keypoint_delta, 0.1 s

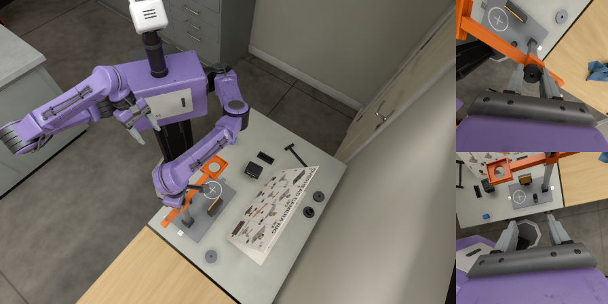R -231 720 452, 36 89 -28, -62 0 -79, 60. L -118 821 251, 0 100 0, -21 0 -98, 34. Base. Camera 1166, 5 88 47, 100 -5 0

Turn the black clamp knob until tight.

R500500500 L500500500480500522520500478 B500500500
